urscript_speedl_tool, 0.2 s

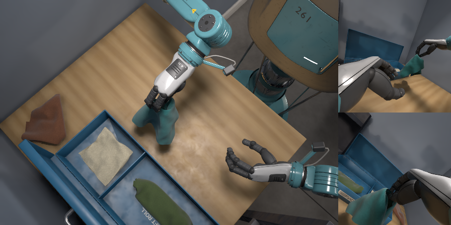R -20 677 228, -32 90 -30, -66 -44 -61, 1, tips 16 41 124, 21 58 125, 4 56 126. L 193 754 131, -54 45 71, 83 18 52, 39, tips 15 -20 124, 21 -73 125, 4 -74 125. Base. Camera 1773, 1 96 29, 100 -1 0

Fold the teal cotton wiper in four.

speedl(in_tool([0.073, 0.035, -0.121, -0.29, 0.20, -0.31]), a=5) # right
rq_move(255) # right
set_thumb([0.000, 0.000, 0.000]) # right
set_index([0.000, 0.000, 0.000]) # right
set_middle([0.000, 0.000, 0.000]) # right
speedl(in_tool([-0.003, -0.013, 0.022, 0.06, 0.24, -0.12]), a=5) # left
rq_move(152) # left
set_thumb([0.000, 0.000, 0.000]) # left
set_index([0.000, 0.000, 0.000]) # left
set_middle([0.000, 0.000, 0.000]) # left
set_base([0.000, 0.000, 0.00])
